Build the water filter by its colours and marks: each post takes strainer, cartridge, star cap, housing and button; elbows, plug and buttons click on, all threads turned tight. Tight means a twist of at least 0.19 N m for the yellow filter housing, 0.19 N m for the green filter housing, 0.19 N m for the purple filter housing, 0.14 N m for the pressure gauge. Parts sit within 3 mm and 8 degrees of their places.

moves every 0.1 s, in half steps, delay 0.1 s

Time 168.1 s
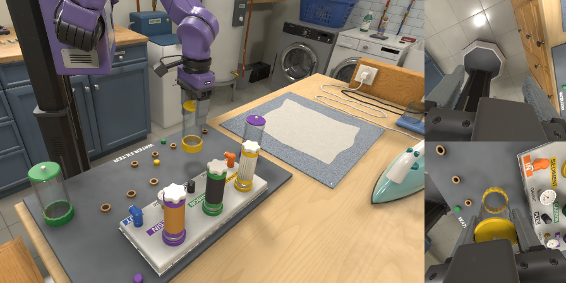C534 R496582406500600500565500424054e441481450 L484564514500600500523500403094e440505585

R569380441500418500500e518510467
R589404424500418500500
R599426411500418500500
R607444404500418500500
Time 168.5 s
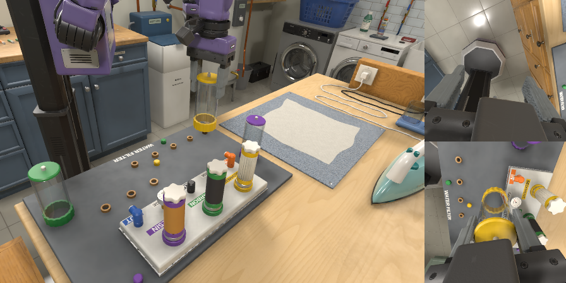C534 R505561398499600500592501461054e442482447 L484564514500600500523500403094e439505585

R606458402500422498500
R597476411500430498500
R581494425499442496500
R554510447500458498500
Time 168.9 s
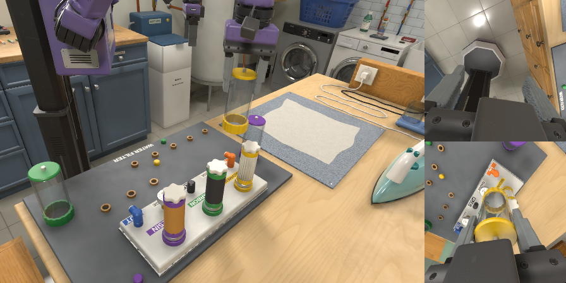C534 R523553383499600501600501506054e453493428 L484564514500600500523500403094e439505585

R530518468500472498500
R514516486
hold
R502502500500498498500
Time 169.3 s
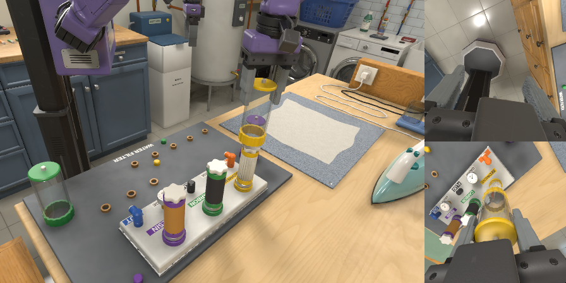C534 R530555375499600500597501526054e459504420 L484564514500600500523500403094e439505585

hold
hold
hold
R498508502
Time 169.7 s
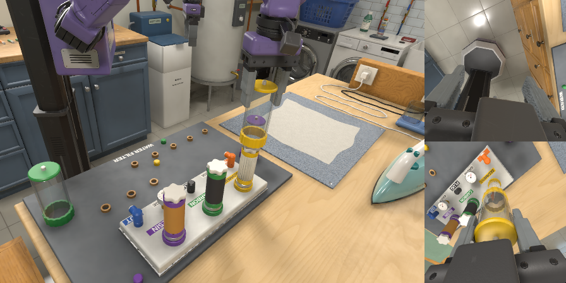C534 R530555375500600500596500527054e459504420 L484564514500600500523500403094e439505585

R499518504
R501540504
R500560502
R500580500
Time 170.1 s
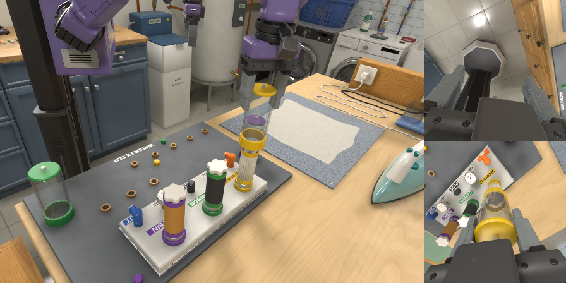C534 R530558376500600500596500527054e459504421 L484564514500600500523500403094e439505585

R500590500
R498592500
R498586500
R498574500
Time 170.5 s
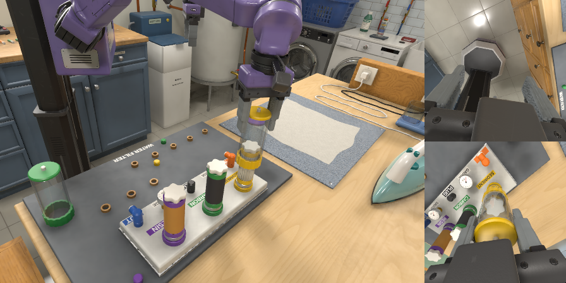C534 R530572375500600500596500527054e460505421 L484564514500600500523500403094e439505585

R500560500
R500546500
R500536502
R498526502
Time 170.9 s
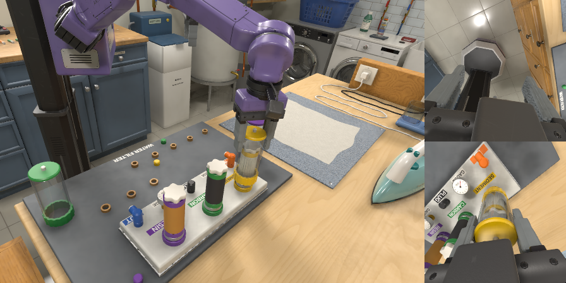C534 R530584375500600500596500527054e462508420 L484564514500600500523500403094e439505585

R498520502
hold
hold
hold
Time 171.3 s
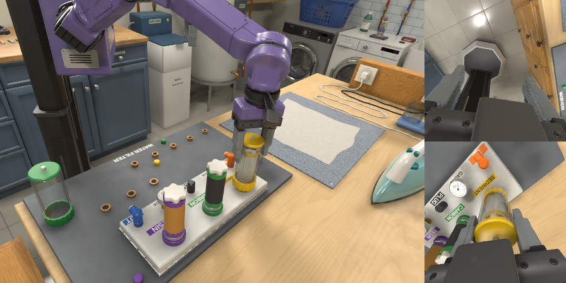C534 R530587375500600500596500527055e463509420 L484564514500600500523500403094e440505585

R500502500500524500500
R500502500500552500500
R500502500500590500500
R500502500500616500500e520506528
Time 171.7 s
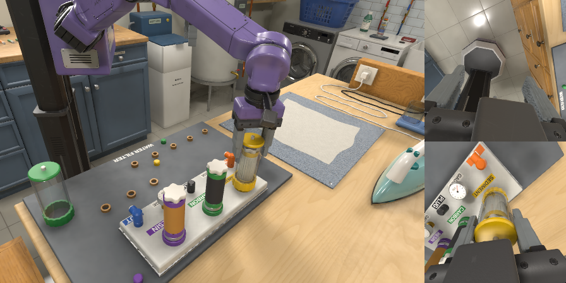C534 R530587375500600500599500516054e463509420 L484564514500600500523500403094e440505585

R500502500500632500500
R500502500500638500500
R500502502500642500500
R500502502500642500500
